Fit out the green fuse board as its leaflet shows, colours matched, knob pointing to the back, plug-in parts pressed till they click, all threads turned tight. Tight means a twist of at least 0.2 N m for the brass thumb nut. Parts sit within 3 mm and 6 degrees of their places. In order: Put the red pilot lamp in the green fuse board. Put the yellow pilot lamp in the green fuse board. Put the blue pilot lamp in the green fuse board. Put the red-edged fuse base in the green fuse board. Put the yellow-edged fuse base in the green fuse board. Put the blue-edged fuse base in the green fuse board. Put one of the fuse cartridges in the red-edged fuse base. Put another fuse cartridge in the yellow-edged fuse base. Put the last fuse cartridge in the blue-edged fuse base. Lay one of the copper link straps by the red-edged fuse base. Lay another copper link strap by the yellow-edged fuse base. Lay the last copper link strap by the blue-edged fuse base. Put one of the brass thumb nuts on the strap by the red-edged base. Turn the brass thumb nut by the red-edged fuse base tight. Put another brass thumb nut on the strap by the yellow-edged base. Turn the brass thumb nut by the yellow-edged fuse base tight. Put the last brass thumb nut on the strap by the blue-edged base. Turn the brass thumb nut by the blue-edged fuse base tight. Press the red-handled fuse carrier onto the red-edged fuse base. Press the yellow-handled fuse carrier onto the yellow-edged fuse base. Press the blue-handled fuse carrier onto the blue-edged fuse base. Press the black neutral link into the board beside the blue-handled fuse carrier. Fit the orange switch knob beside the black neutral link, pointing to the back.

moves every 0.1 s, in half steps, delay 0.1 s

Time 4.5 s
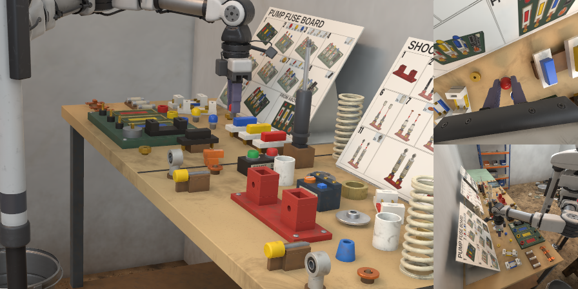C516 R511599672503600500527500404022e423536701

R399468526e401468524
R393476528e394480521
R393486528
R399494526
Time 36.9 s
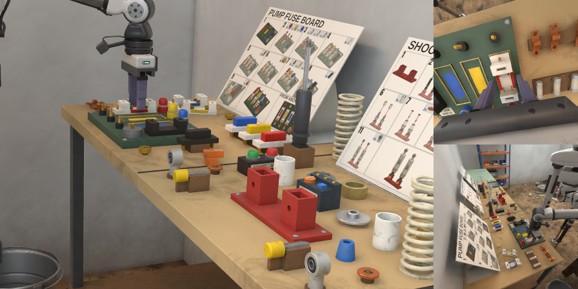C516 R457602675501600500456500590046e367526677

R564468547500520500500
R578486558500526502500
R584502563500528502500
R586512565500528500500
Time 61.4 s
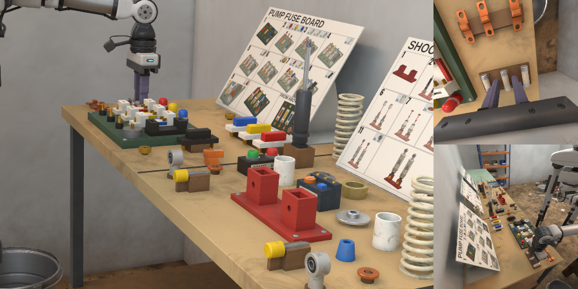C516 R456608707500600500456500590027e370538681

R500508500
hold
hold
hold
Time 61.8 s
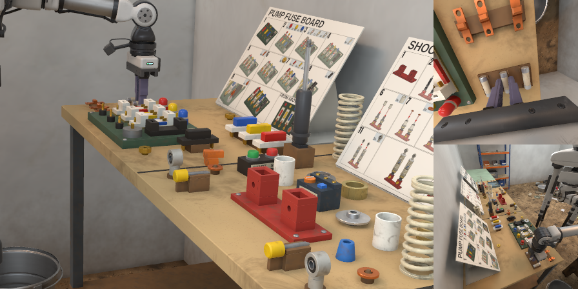C516 R456609707500600500456500590013e370539681

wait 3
R500484490
R501466477
R501452459
R502450442
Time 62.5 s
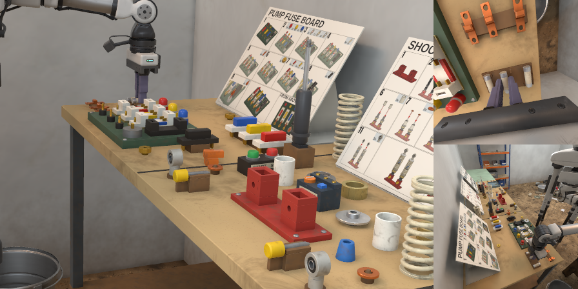C516 R456605703500600501456500590013e369535680

R500454426
R501462414
R501474414e492482493
R501488422e497490497
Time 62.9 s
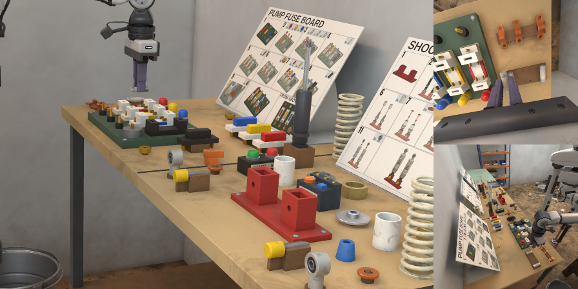C516 R457596689500600501456499590013e367530678

R501500438e504496499
R500508455
R501510477
R501510494
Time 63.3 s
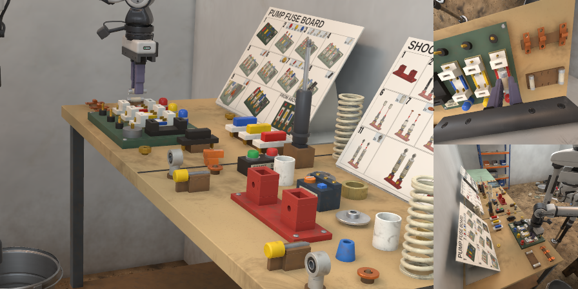C516 R457596675500600500456500590013e366528678

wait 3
R500500500
hold
hold
R500506500
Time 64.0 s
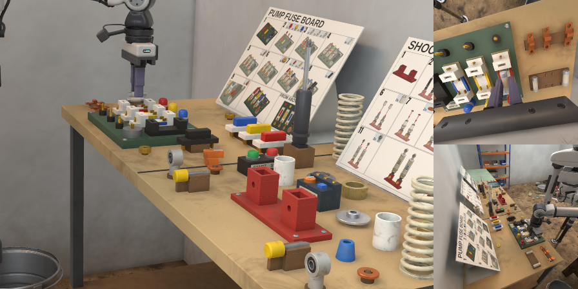C516 R457597675500600500456500590013e366529678

R502512500
R502514500
R500512500
R500512500
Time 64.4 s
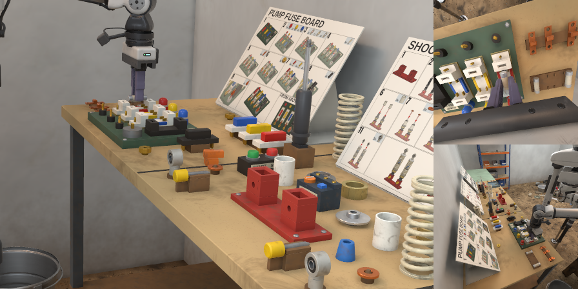C516 R457599675500600500456500590013e367530678

R500516500
R500518500
R500516500
R500510500
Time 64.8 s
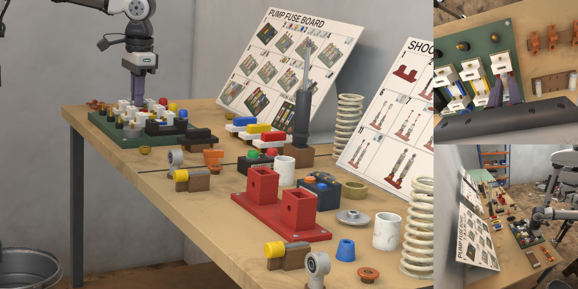C516 R457603675500600500456500590013e367532679

R500508500
hold
hold
R500504500500500500510
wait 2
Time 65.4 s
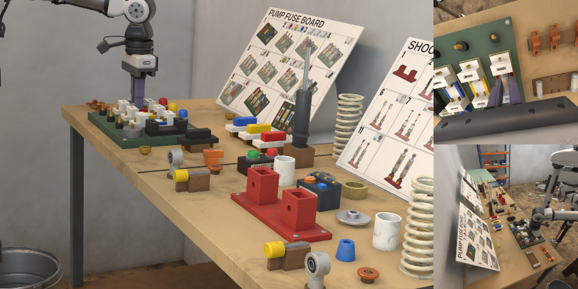C516 R457604675500600500456500590013e367532679

hold
hold
hold
R500488502
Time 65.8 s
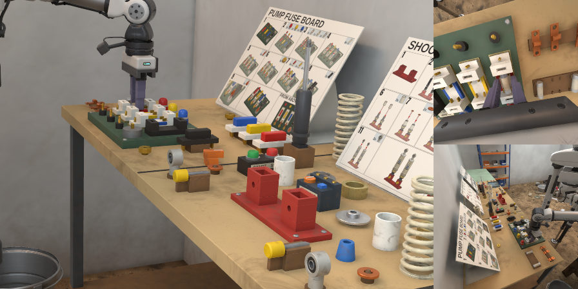C516 R457604674500600500456500590023e367532679

R498470502
R498462517500500500504
R495468542
R490482568500502500500
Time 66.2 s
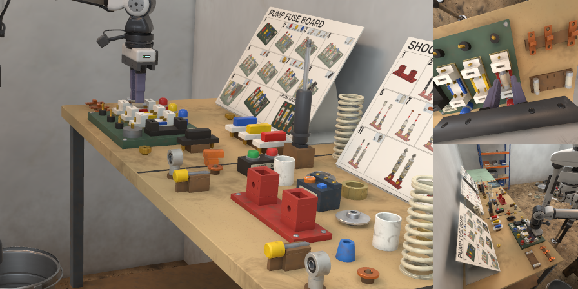C516 R457598677500600500456500590024e366530678

R488494587
R489504597
R489512599
R488516595
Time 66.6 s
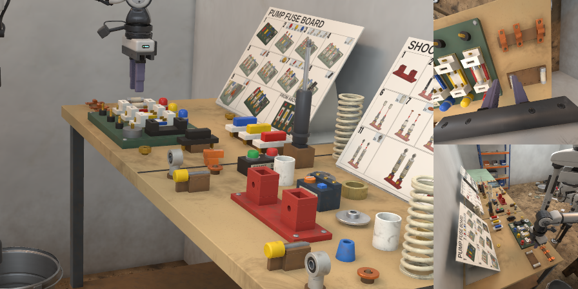C516 R454597696500600500457500590027e365532679

R488518587502502500500
R491520570
R493520551
R497518531
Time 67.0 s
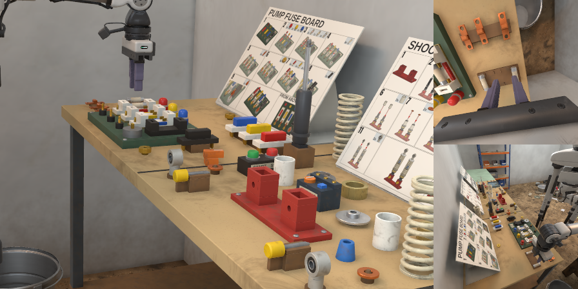C516 R452601713500600500457500590027e368536680

R499514515
R501508504
hold
hold
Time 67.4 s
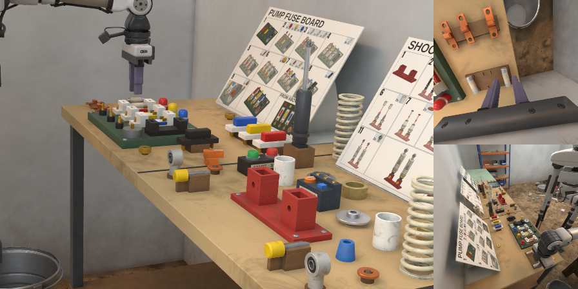C516 R452604716500600501457499590027e368538680

hold
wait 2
R498512500500498500500
R498524500500496500500
R500526500
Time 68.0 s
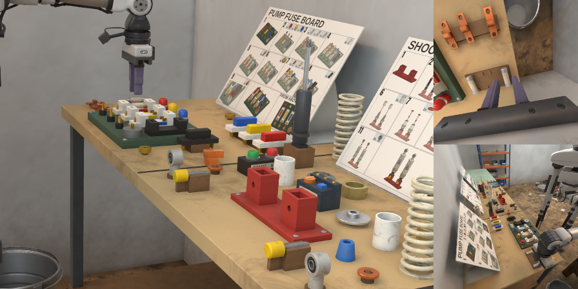C516 R452605716500600501456499590027e368539680

R500520502500500500473
R500514500
R500508500
hold
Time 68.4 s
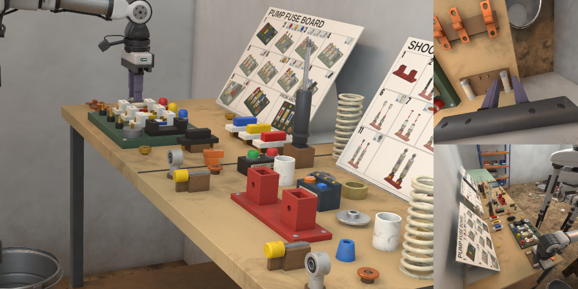C516 R452609716500600501456499590023e368540681

hold
hold
R503486487
R506472470
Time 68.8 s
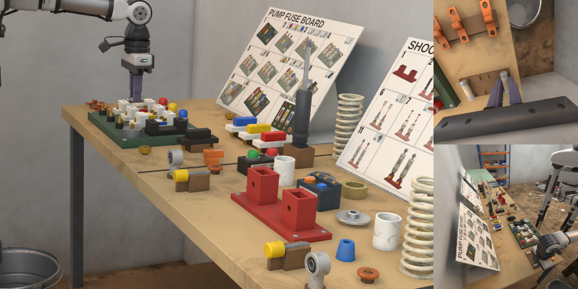C516 R452609716500600501456499590013e368540681

R511462448
R514460433
R519462418
R519466410
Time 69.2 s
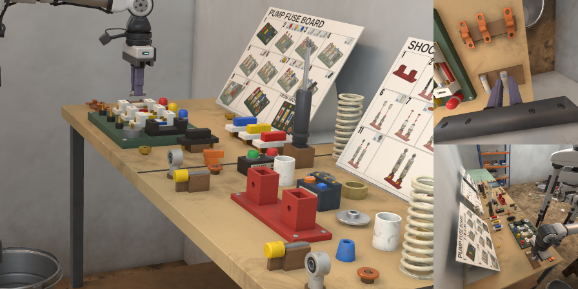C516 R454601704500600501456499590013e367534679

R520472405
R520478403
R522484403
R522488405
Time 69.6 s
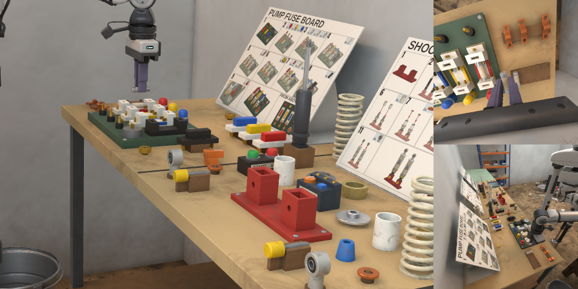C516 R459596683500600501456499590013e368528678

R519492410
R517498420
R513504438e523502503
R509510455
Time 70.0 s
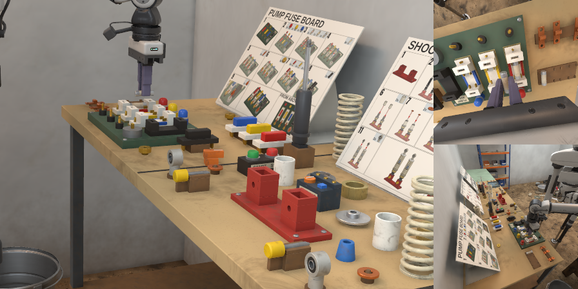C516 R463595665500600501456499590013e374526678

R505512476
R503510493
hold
hold
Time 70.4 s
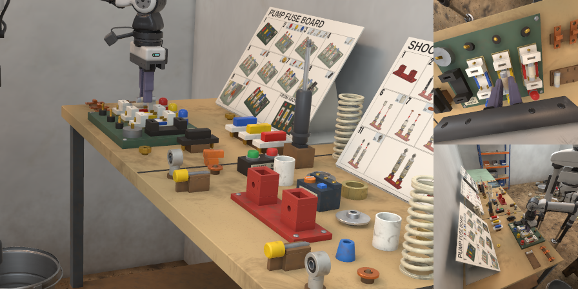C516 R464597661500600501456500590013e375527679

R500500500
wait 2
R500506500
R502512500
R502514500
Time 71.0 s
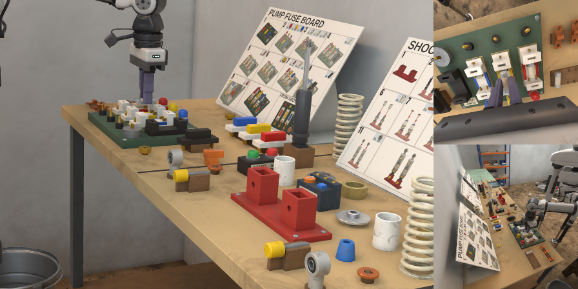C516 R464598661500600500456500590013e375528679

R500512500
R500512500
R500516500
R500516500
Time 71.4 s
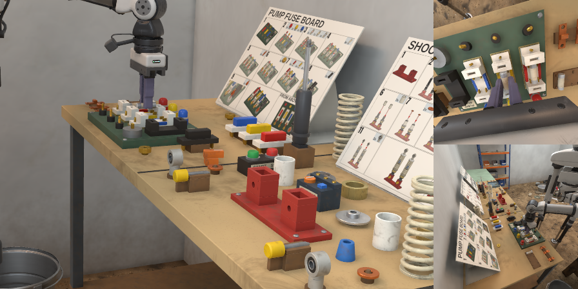C516 R464601661500600500456500590013e376529679

R500514500
R500512500
R500510500
hold
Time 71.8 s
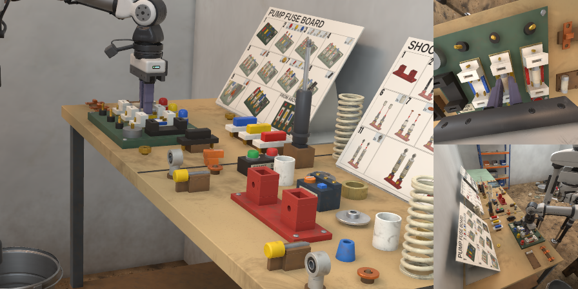C516 R464603661500600500456500590013e376530680

hold
R500502500500500500510
hold
hold
hold
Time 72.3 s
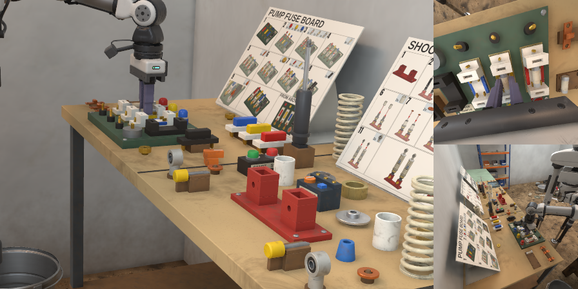C516 R464604661500600501456500590023e376530680

hold
hold
R500490500
R500472500
R500460510
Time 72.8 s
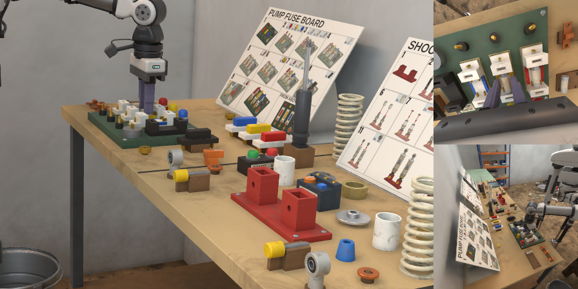C516 R464601661500600501456500590023e376529679

R497462531
R495472559498500500504
R493484579
R494496592
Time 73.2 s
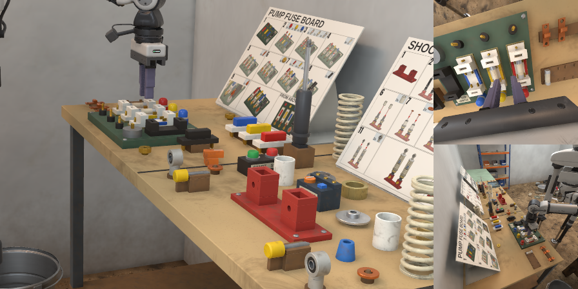C516 R463595669500600500456500590023e373527679

R493508596
R491518590
R493524579
R495528562
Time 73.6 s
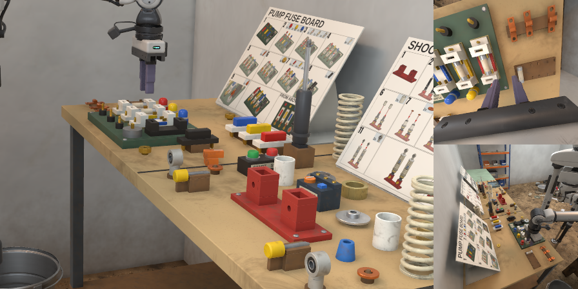C516 R461598691500600499456501590027e371532680

R497532542
R499528523
R500518508502500500500
R500508502
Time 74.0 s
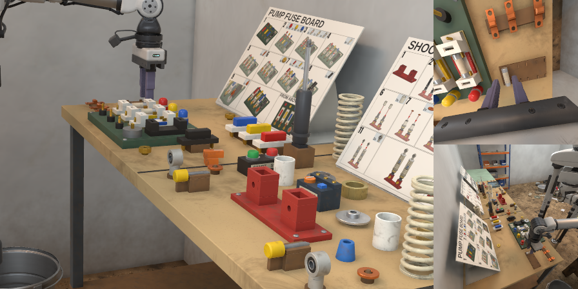C516 R461603697500600500456500590027e372535680

hold
hold
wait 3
R500510500
R500522502
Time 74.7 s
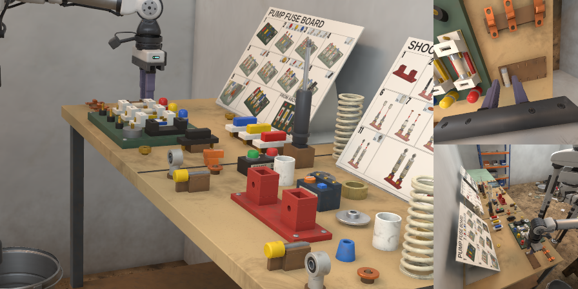C516 R461604697500600500456500590027e372536680

R500524502
R500520500500500500473
R500514500
R500508500
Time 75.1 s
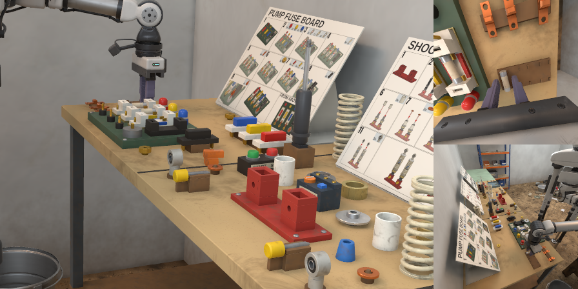C516 R461609697500600500456500590027e372538681

hold
hold
hold
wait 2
R501480496
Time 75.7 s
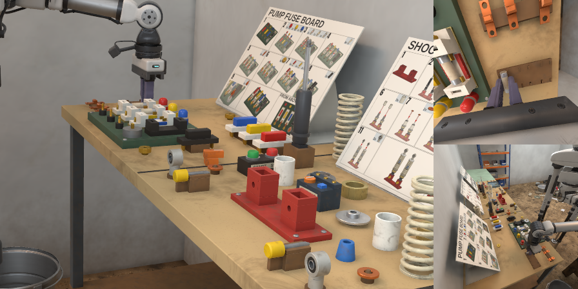C516 R461609697500600500456500590013e372538681

R502460489
R506446470
R509442449
R513448428
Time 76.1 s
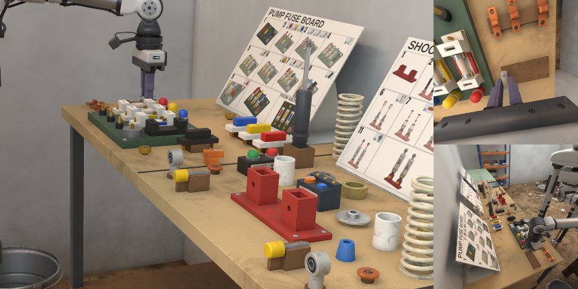C516 R462600693500600501456500590013e372532680

R516458413
R518470406
R520478403
R519490402
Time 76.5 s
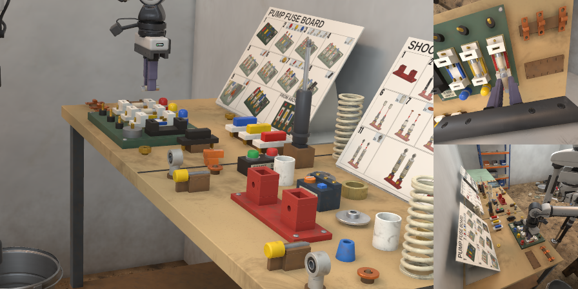C516 R465592674500600501456499590013e375526678

R517496402
R517504408
R515512419e539502502
R509520441
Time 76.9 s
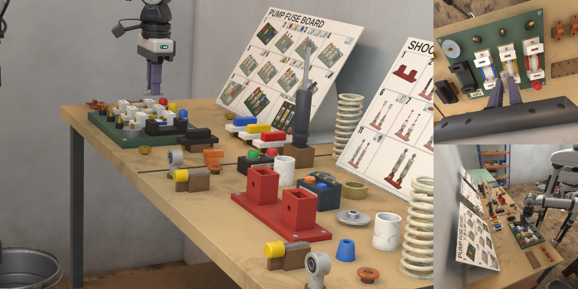C516 R469592654500600501456499590013e383524678

R506524464
R504520483
R503512493
R500506500
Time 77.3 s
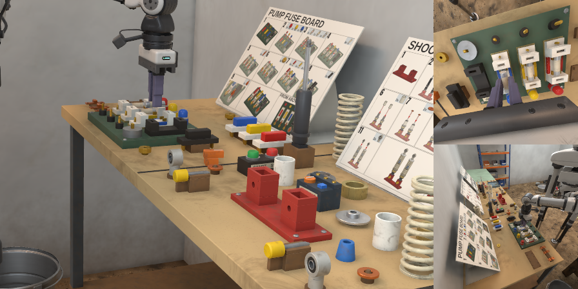C516 R470596647500600500456500590013e386525679

hold
R500500500500500502500
hold
hold
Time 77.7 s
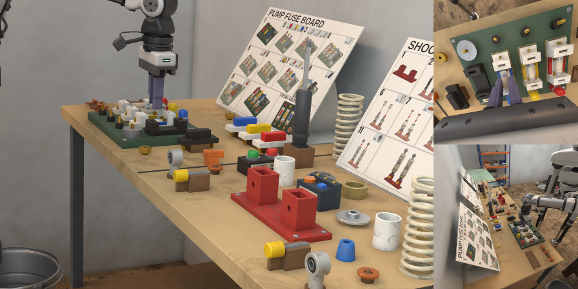C516 R470597646499600500456499590013e387525679

hold
R500506502
R502512500
R502512500
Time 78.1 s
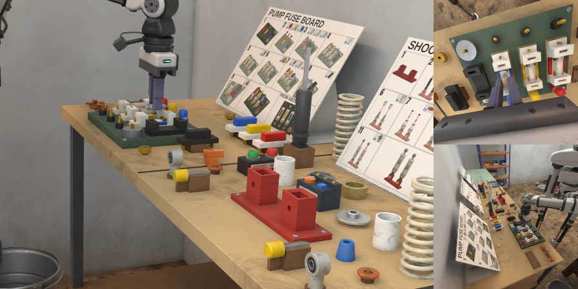C516 R470598647499600500456499590013e387525679

R502512500
R500514500
R500516500
R500516500
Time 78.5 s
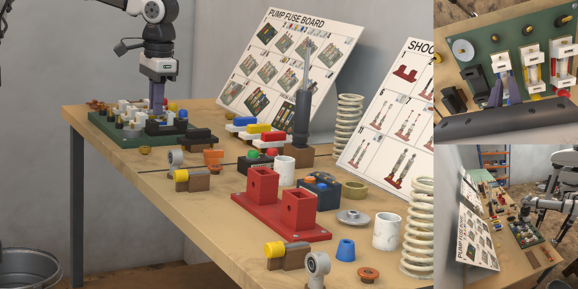C516 R470601647499600500456499590013e387527679

R500516500
R500512500
R500508500
hold
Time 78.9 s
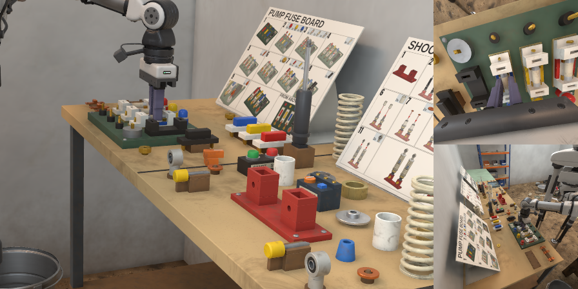C516 R471603647500600501456499590013e388528680

hold
R500504500500498502510
hold
hold
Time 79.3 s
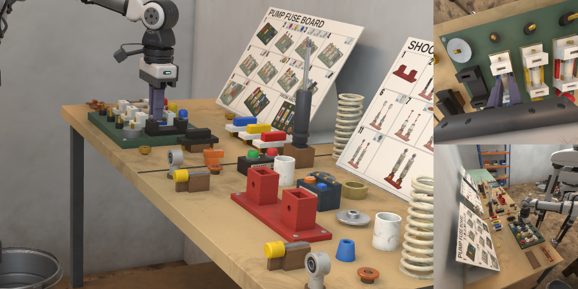C516 R471603647499600501456499590013e388528680

hold
R500488500
R500470500
R492460510
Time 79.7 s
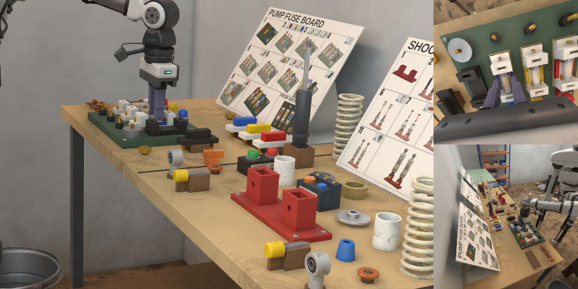C516 R471602647499600501456499590023e388528679

R479460527
R464468549500502500505
R449478567
R441488577
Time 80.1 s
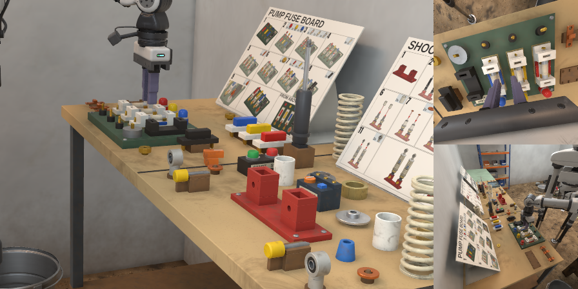C516 R463594656499600501456499590023e376524678

R440494579
R440500579
R440506579500500500500
R440510581
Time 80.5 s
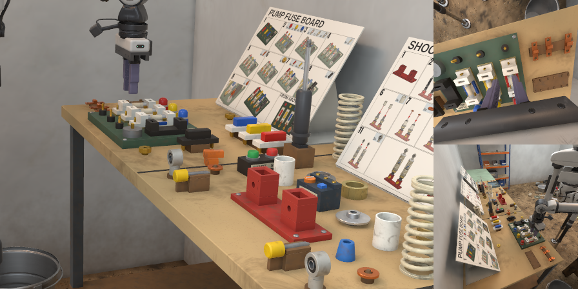C516 R450594673499600501456499590028e360526676

R440512581
R440514579500500500500
R440518579
R443520574
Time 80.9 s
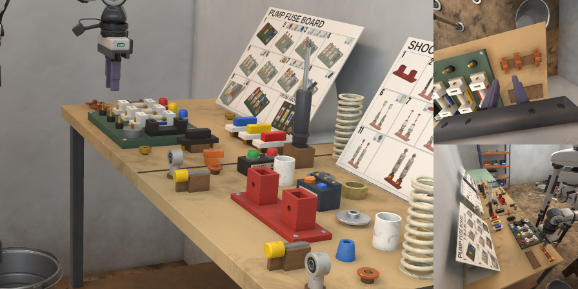C516 R439596689500600500456500590028e351529673

R449522567
R459522556
R468522542
R481520525
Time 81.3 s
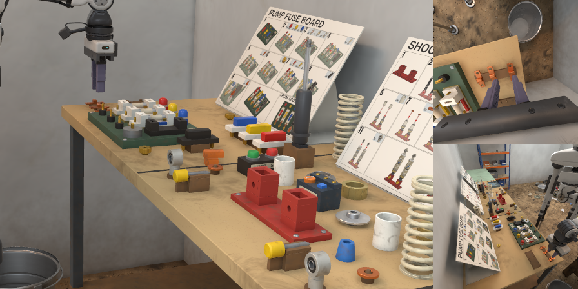C516 R428602703499600500456500590028e343534671

R492514510
R500508502
hold
hold
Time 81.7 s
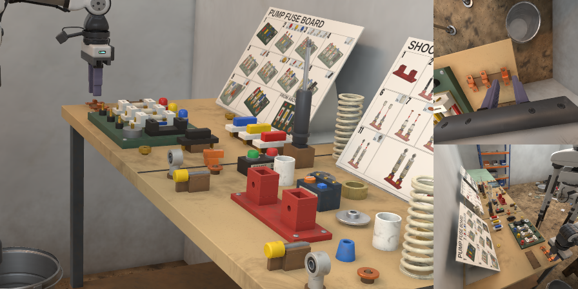C516 R427604704499600501456499590028e343535671

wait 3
R498512500500500498500
R498524500
R498526500
R500520500500500500472
